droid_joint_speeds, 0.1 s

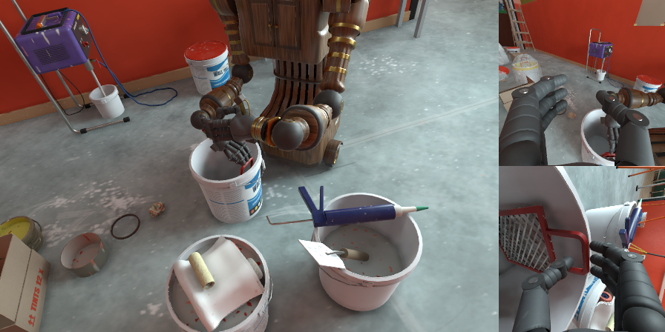R joints -5 -3 97 49 -88 -86, 428 -40 334, 6 78 -62, 5 62 78, 25, tips 0 -22 145, 23 21 147, 0 21 146, -23 20 146. L joints 36 3 81 91 -97 26, 606 27 693, -8 -99 -8, -100 8 -1, 45, tips 0 32 145, 23 -30 146, 0 -31 147, -23 -30 147. Torso joints 345. Camera 1144 512 1204, -57 -42 -71, -48 87 -13

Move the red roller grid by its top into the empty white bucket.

[0.01, 0.14, 0.14, 0.14, -0.08, 0.12, 0.76, 0.000, 0.000, 0.000, 0.000, 0.000, 0.000, 0.000, 0.000, 0.000, 0.000, 0.000, 0.000, 0.00, -0.01, 0.01, -0.01, 0.00, 0.01, 0.64, 0.000, 0.000, 0.000, 0.000, 0.000, 0.000, 0.000, 0.000, 0.000, 0.000, 0.000, 0.000, 0.000]
